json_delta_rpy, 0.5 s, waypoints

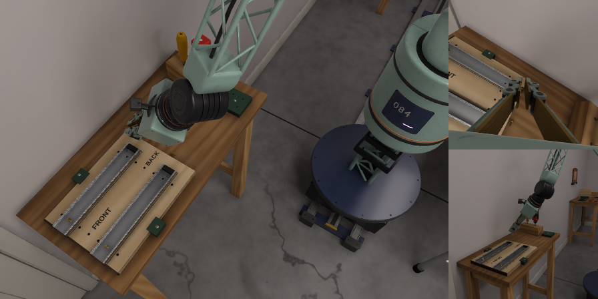R 773 -482 122, 17 -62 -76, -83 -51 22, 8. Base. Camera 973 46 907, -35 -35 -87, -70 71 0

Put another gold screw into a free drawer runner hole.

{"arm": {"position": {"x": 49.2, "y": -13.7, "z": -37.4}, "rotation": {"roll": 3.7, "pitch": -12.6, "yaw": -19.4}, "grip": 0.03}, "base": {"forward": 0.0, "left": -0.1, "turn_left": 0.0}}
